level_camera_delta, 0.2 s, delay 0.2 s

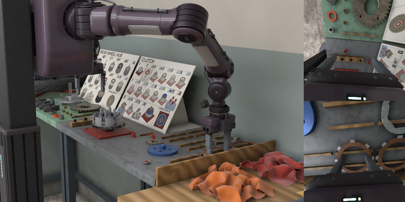R 226 488 1470, 0 100 0, 84 0 54, 66. L -274 374 1969, 0 100 0, 84 0 55, 110. Base. Camera 508, 0 21 98, 100 0 0

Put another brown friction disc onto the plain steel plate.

R488483508500500500505 L500500500500500500500 B500500500
